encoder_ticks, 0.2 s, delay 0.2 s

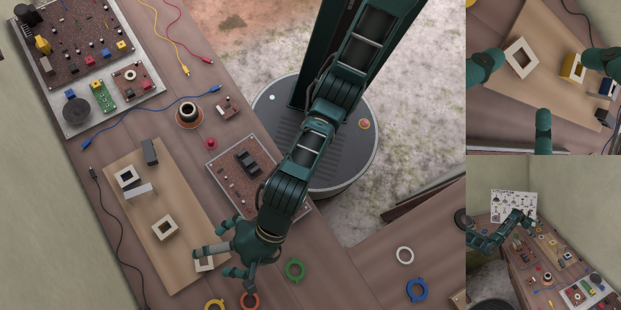R joints 11 22 88 7 -71 97, 610 -176 100, 33 -63 -71, -60 -72 36, 81, tips 0 -49 153, 42 24 152, -43 25 153. Torso joints 639. Base. Camera 652 -122 933, -30 -10 -95, -31 95 0
2177,2301,3050,2122,1237,3148,81,0,-49,153,42,24,152,-43,25,153,639,0,0,2048

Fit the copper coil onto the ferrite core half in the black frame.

2182,2313,3007,2131,1267,3138,81,0,-49,153,42,24,152,-43,24,153,639,0,0,2048
